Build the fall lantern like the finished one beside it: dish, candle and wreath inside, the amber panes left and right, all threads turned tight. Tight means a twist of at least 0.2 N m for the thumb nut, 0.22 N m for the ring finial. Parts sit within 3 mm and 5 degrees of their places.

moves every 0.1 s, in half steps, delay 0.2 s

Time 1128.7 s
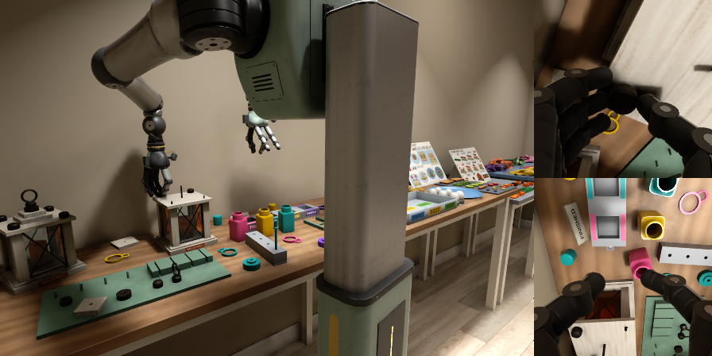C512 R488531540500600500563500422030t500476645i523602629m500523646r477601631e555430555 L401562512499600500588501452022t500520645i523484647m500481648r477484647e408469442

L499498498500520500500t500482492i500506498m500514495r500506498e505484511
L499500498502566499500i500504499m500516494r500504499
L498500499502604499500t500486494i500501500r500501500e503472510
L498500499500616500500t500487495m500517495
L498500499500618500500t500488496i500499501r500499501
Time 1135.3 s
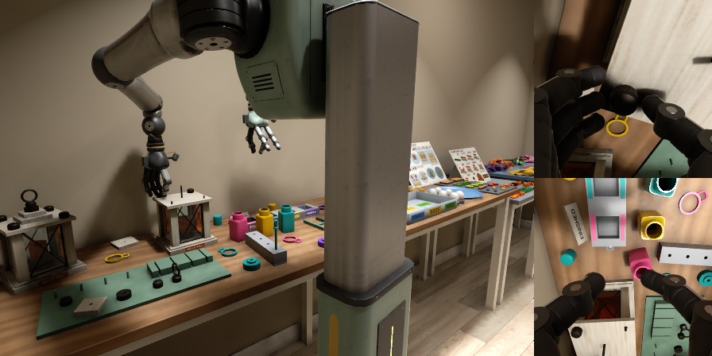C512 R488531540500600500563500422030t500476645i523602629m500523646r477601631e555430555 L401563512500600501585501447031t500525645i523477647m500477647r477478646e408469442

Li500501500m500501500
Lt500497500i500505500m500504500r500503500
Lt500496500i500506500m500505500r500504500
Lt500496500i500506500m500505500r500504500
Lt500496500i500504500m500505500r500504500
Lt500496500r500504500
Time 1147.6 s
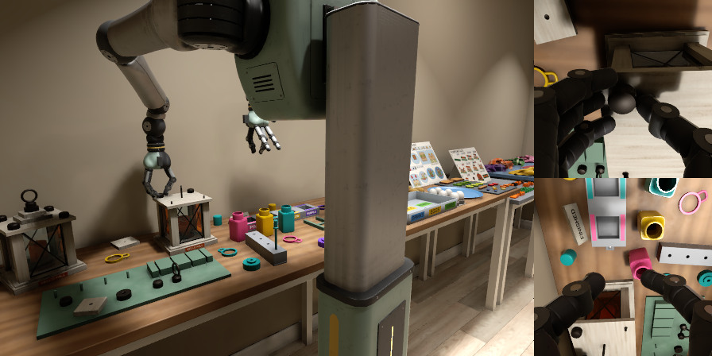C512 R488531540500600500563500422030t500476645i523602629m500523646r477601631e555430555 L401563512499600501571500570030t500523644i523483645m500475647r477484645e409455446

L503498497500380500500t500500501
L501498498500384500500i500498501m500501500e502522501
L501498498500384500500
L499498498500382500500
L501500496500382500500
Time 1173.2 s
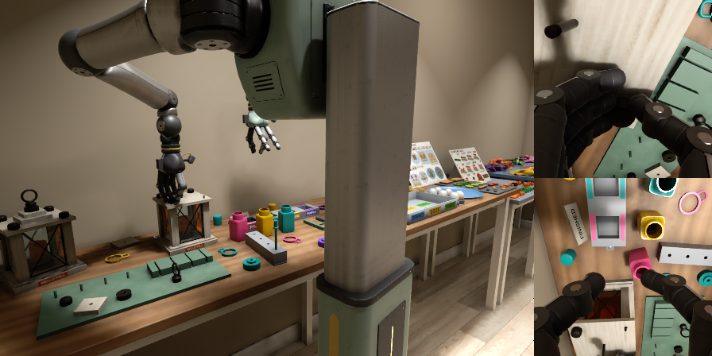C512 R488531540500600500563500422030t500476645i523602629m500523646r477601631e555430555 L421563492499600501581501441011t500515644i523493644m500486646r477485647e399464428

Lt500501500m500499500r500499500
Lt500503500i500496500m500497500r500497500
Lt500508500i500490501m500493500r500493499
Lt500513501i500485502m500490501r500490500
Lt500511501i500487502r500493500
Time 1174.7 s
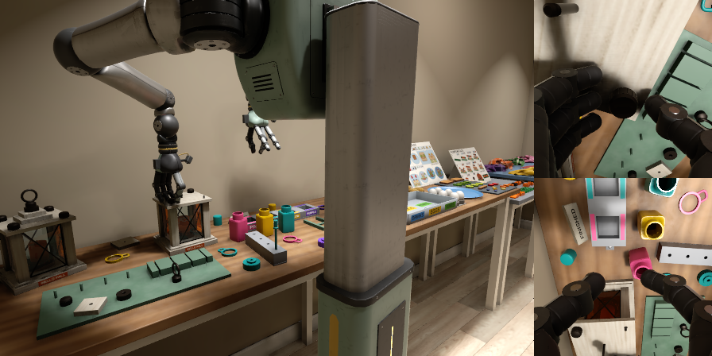C512 R488531540500600500563500422030t500476645i523602629m500523646r477601631e555430555 L419563490499600501581501441036t500528645i523475647m500474647r477475647e398464425

Lt500499500i500502500m500502500r500502500
Lt500495500i500505500m500506500r500505500
Lt500492500i500509500m500509500r500509500
Lt500490500i500505500m500505500r500505500
Lt500496500i500505500m500505500r500505500
Lt500501500i500501500m500501500r500501500
Lt500490496i500506498m500507498r500506498
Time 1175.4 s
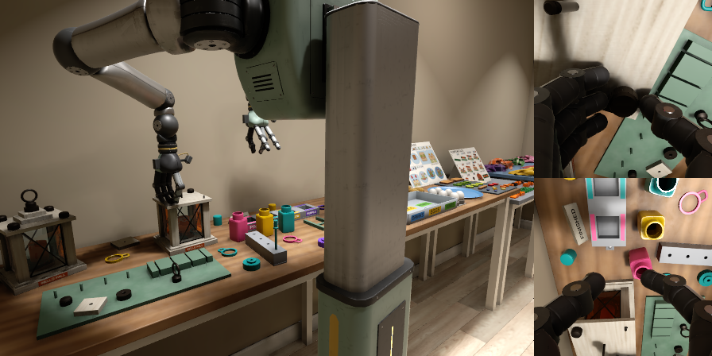C512 R488531540500600500563500422030t500476645i523602629m500523646r477601631e555430555 L419563490499600501581501441023t500521645i523481647m500481647r477481647e398464425

Lt500478491i500511496m500512496r500511496
L499498498500508500500t500472486i500515494m500516494r500514494
L499498498500546500500t500475488i500511496r500510496e502488508
L498498499500588500500t500478489m500519493r500506498
L496498499502610499500t500484493i500501500r500502500
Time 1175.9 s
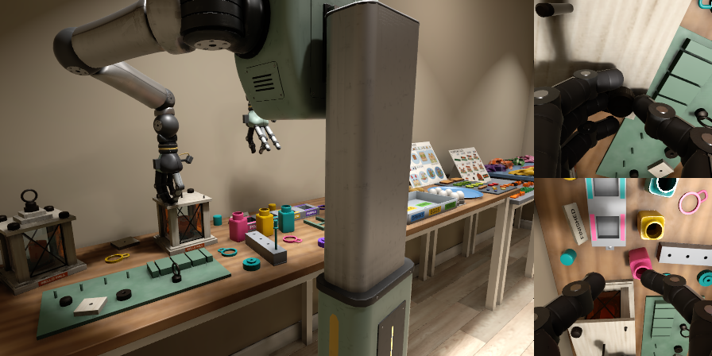C512 R489531540500600500563500422030t500476645i523602629m500523646r477601631e555430555 L420563489500600500572500431017t500514643i523495642m500480647r477494642e398463426

L494498502502614499500t500487495i500498502m500519494r500499502e503474510
L495498503502616501500t500489496i500497502m500516495r500497502
L497500503501618502500t500490497i500497502r500497502
L499500504500616500500t500492497i500497501m500513496r500497501e509474518
L499500504500616500500t500493498i500497501m500512496r500497501
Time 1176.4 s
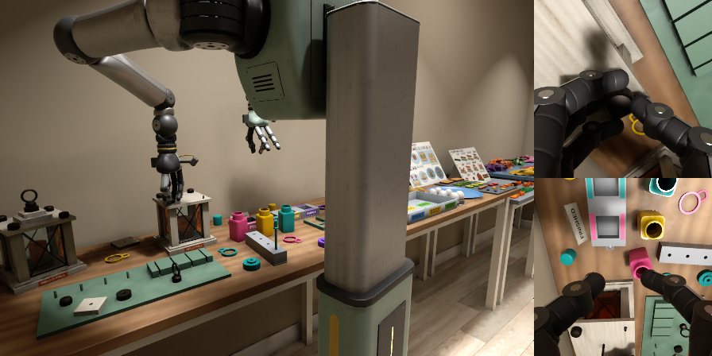C512 R488531540500600500563500422030t500476645i523602629m500523646r477601631e555430554 L419563489499600500477500403018t500515643i523494643m500480647r477494643e398456427

L502500506502614499500t500494498i500496501m500511496r500496501
L502500506502616499500t500495498m500512496e508472514
L502500506502618499500t500494498
L503500505500618500500t500493498
L503500505500616500500t500491497i500501500m500512496r500501500e507492513
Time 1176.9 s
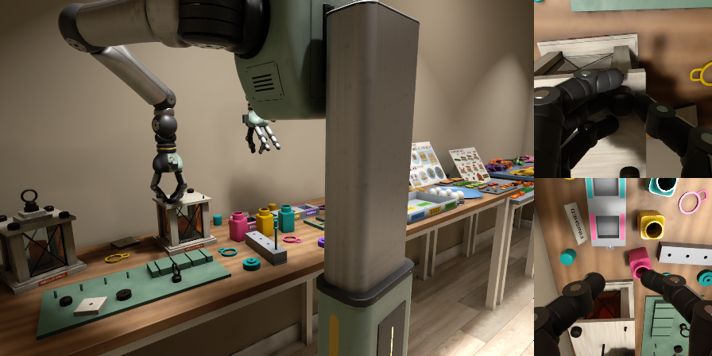C512 R488530540500600500563500422030t500476645i523602629m500523646r477601631e555430555 L418563489499600501404499473019t500517644i523490644m500481647r477490644e400449431

L505500505499616498500t500490497
L505500505501616498500m500513496e501506502
L507500504502616499500
L507500502500616500500t500491497e501506504
L509500502499616498500t500492497e501510504
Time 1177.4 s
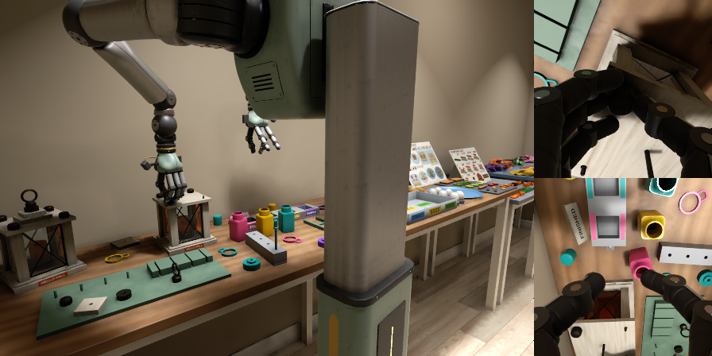C512 R488531540501600500563500422030t500476645i523602629m500523646r477601631e555430555 L418563490499600501429499571018t500517644i523491644m500480647r477491644e401446432

L509502502499616498500t500494498i500499500m500513496r500499500e501506504
L508500500500616500500e504502507
L510500499500616500500t500495499m500512496e504500507
L510500497499616498500i500499501e501508504
L508500498499616498500m500513496e504500507
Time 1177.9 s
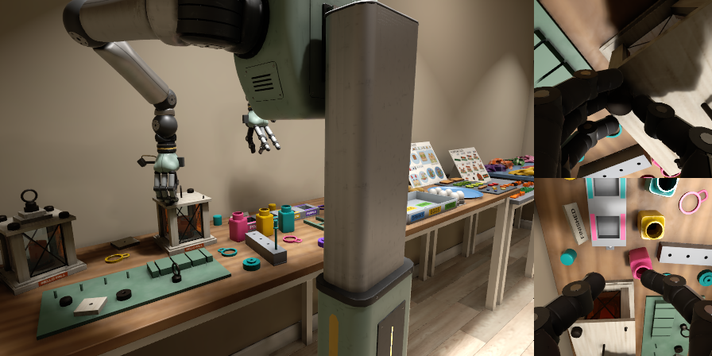C512 R488531540501600500563500422030t500476645i523602629m500523646r477601631e555430555 L418563490499600501527500596019t500516644i523490644m500480648r477490644e401447432

L507502496500614500500e504504507
L507500496500616500500t500496499m500511496r500499501e504502507
L505500497500616500500i500499500e507490511
L505502497500616500500t500497499
L505502495500608500500t500498499m500510496r500499500
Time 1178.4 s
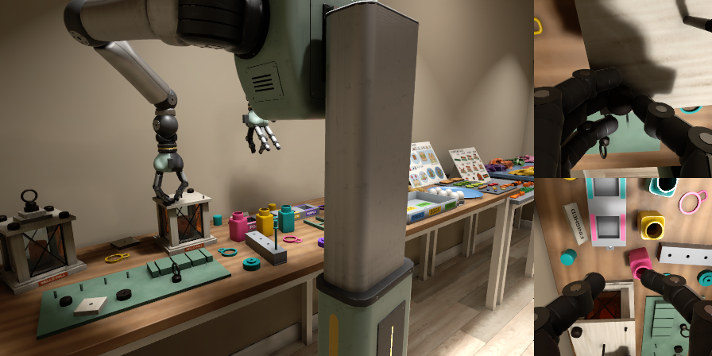C512 R488531540500600500563500422030t500476645i523602629m500523646r477601631e555430555 L419563490499600501597501524019t500517644i523489645m500480647r477489645e402445433

L503500495500570500500i500499500
Lm500512496
Lt500496499i500501500m500513496r500501500
Lt500493498i500502499m500514495r500502499
L501500498500500500500t500494498m500511496
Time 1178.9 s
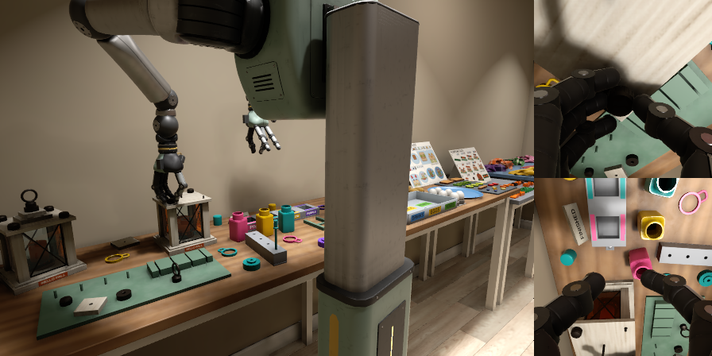C512 R488531540500600500563500422030t500476645i523602629m500523646r477601631e555430555 L419563490499600501596501472019t500517644i523489645m500480647r477489645e403442435

L501500498500504500500t500498500i500500499m500504499r500499500
L499500498500506500500t500501500i500498501m500499500
L499500498500508500500r500498501
L499500498500500500500t500502500i500497501m500499500r500498501
L499498498500458500500t500502500i500497500r500497500
L499498498500412500500t500504500i500496500m500497500r500496500
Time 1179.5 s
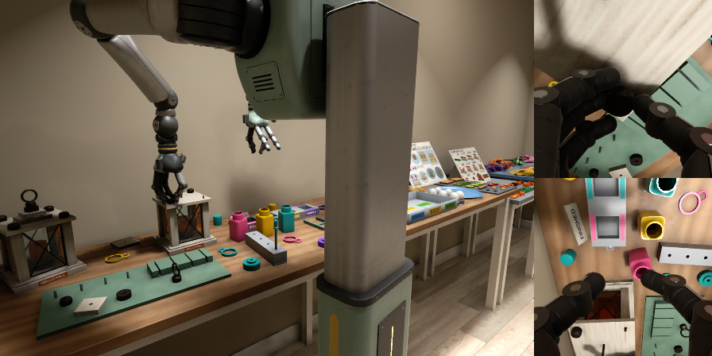C512 R489531540500600500563500422030t500476645i523602629m500523646r477601631e555430555 L419563490500600501595501468022t500517644i523488645m500478647r477488645e404442435

L499498498500390500500t500506500i500492500m500495499r500492500e492524492
L501498496500388500500i500492501m500497499r500492501
L501498498501388502500m500500499r500493501
L501498498501386502500t500502501i500496501m500502500
L501498498500386500500
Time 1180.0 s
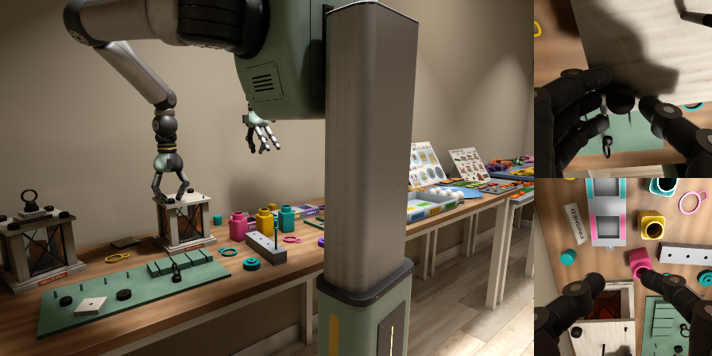C512 R488531540500600500563500422030t500476645i523602629m500523646r477601631e555430555 L419563490499600501581500559031t500523644i523479646m500475646r477480646e401448431

L501498498500388500500m500502500
L501500498500386500500
L499500498500388500500e497524495
L501498498500386500500
L502498499500388500500
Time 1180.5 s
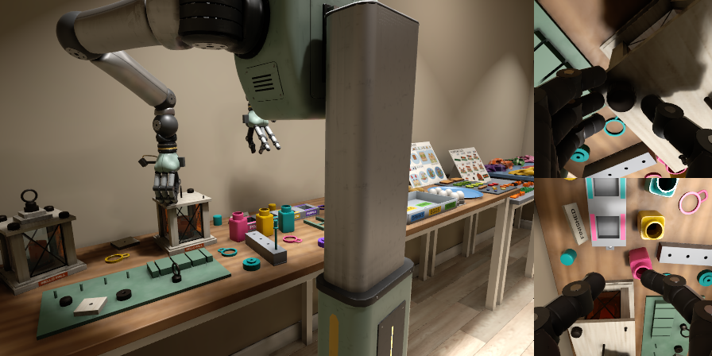C512 R488531540500600500563500422030t500476645i523602629m500523646r477601631e555430555 L419563490500600501489499599030t500525645i523478646m500477647r477478646e399456428

L501500498500388500500
L501498498500388500500
L501498498501386502500e500520500
L501500498500386500500
L501498498500386500500e501506502
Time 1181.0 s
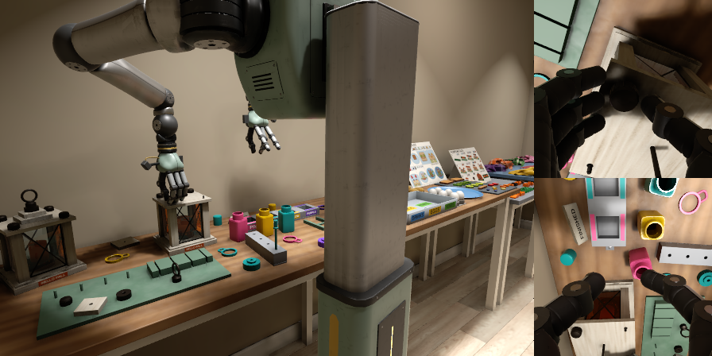C512 R488531540500600500563500422030t500476645i523602629m500523646r477601631e555430554 L419563490499600501408499540030t500525645i523478646m500477647r477478646e398462426

L502498499500388500500e503500503
L502498499500386500500e502506501
L501500498500386500500e502496506
L501500496500388500500
L500496500500388500500e501500504
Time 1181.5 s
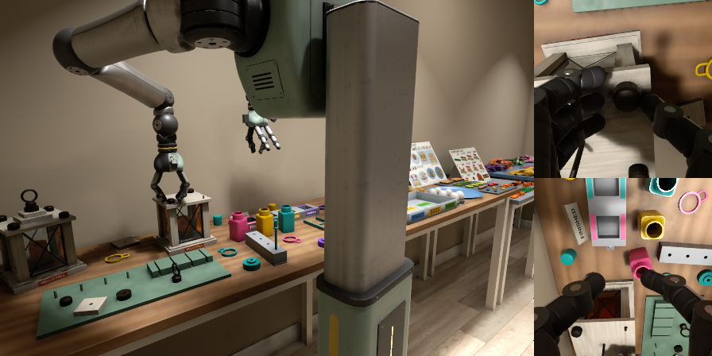C512 R488531540501600500563500422030t500476645i523602629m500523646r477601631e555430555 L419563490500600501420500439030t500525645i523478646m500477647r477478646e398463425

L501498498500388500500e503500503
L501498498500386500500e503504503
L501498498500386500500e502498506
L501500496500386500500
L501498498501386502500e501518498
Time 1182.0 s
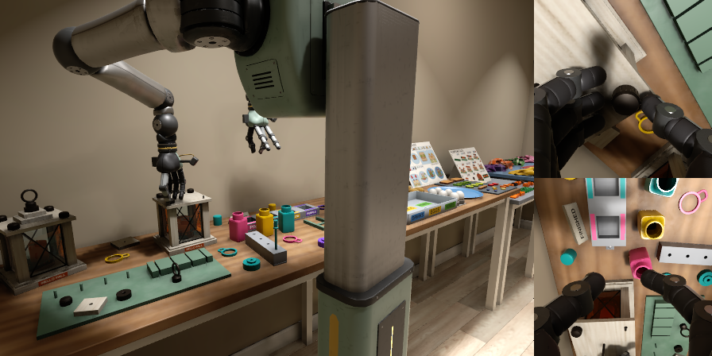C512 R488531540501600500563500422030t500476645i523602629m500523646r477601631e555430555 L419563490500600500513500401030t500525645i523478646m500477647r477478646e398463425

L501500498500394500500
L501502498500434500500
hold
hold
hold
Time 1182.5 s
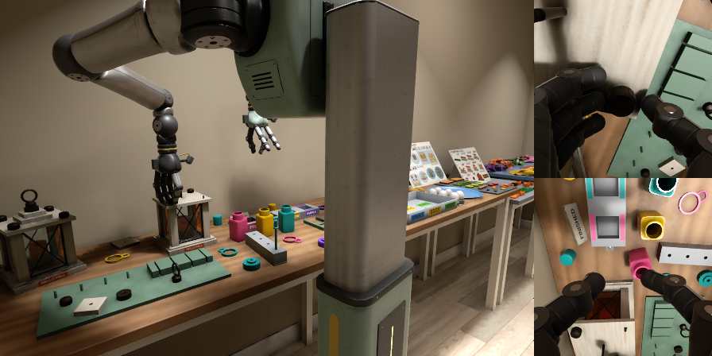C512 R488531540501600500563500422030t500476645i523602629m500523646r477601631e555430555 L419563490500600500575501434030t500525645i523478646m500477647r477478646e398467424

Lt500496500i500503500m500503500r500502501
Lt500495500i500505500m500505500r500504501
Lt500495500
Lt500495500i500505500m500505500r500505500
Lt500497499i500501500m500501500r500502499
Lt500488495i500505498m500506498r500506498
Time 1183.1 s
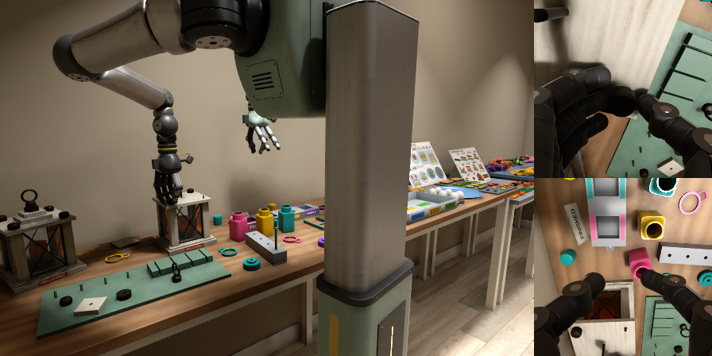C512 R488531540500600500563500422030t500476645i523602629m500523646r477601631e555430555 L419563490499600500575501434022t500520645i523482646m500480647r477482647e398467424

Lt500479490i500509496m500512496r500510496
Lt500478490i500510496m500513495r500510496
L499498498502524499500m500515495r500508497
L496498499502568499500t500483493e499484504
L494498500501600502500t500485493i500501500m500517494r500502500
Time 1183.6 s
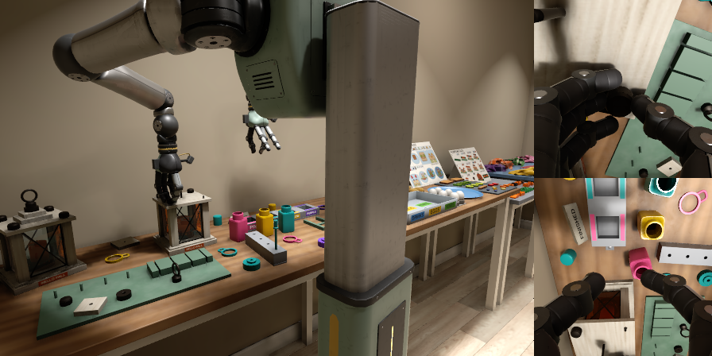C512 R489531540500600500563500422030t500476645i523602629m500523646r477601631e555430555 L420563490500600501570501429018t500514643i523492643m500479647r477492643e398467424

L494498500501610502500t500487495i500500501m500516495r500500501
L496500501500614500500t500488495i500499501r500498501e503476512
L497498503500614500500t500490496i500498501m500515495r500498501
L499498502502612499500t500490497i500498501m500514496r500498501
L499500504502612499500t500491497i500497501m500513496r500498501e504474514
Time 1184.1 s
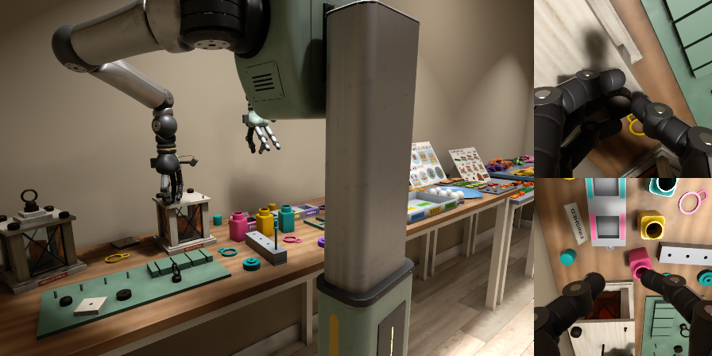C512 R488531540500600500563500422030t500476645i523602629m500523646r477601631e555430555 L419563489499600500480500402018t500515644i523492643m500479647r477493643e398461426

L499500504500616500500t500491497m500512496r500498501
L501500504500614500500t500492497i500498501m500511497r500498501
L502500506502612499500m500510497r500498501e508474516
L503500505502614499500t500493498i500499501
L505500505502614499500i500499500
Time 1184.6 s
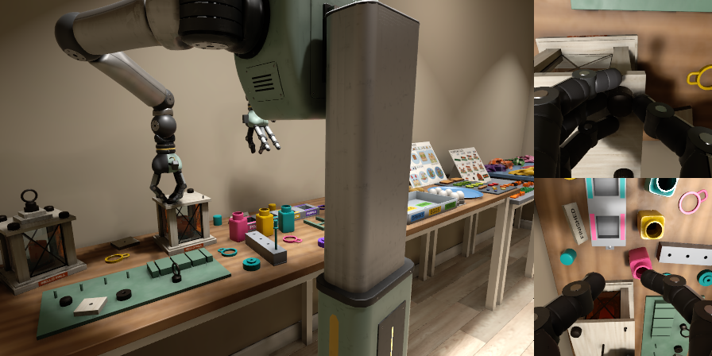C512 R488531540500600500563500422030t500476645i523602629m500523646r477601631e555430555 L418563489500600500406500467019t500517644i523489645m500480647r477490645e399454428

L505500505500614500500r500499500
L505500505500614500500i500499500e511474518
L507500504502614499500m500509497r500499500e507484511
L507498502500614500500
L508500500499614498500m500510497e501506504
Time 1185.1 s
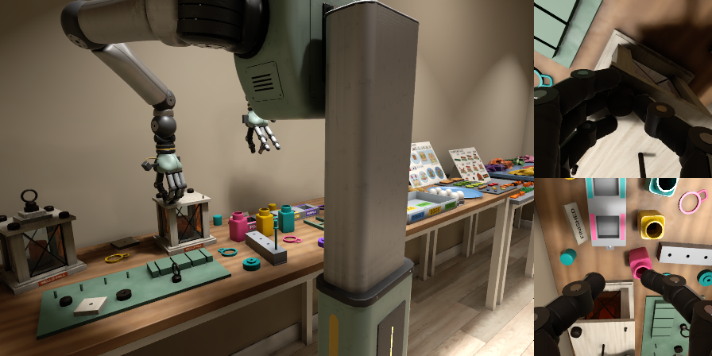C512 R488531540501600500563500422030t500476645i523602629m500523646r477601631e555430555 L418563490499600501424499565019t500517645i523488645m500480647r477489645e401447431

L508500500499614498500e501506504
L508500500500612500500e501504504
L508500498500614500500e504498507
L508500498500614500500e504504507
L507500496500612500500e504504507
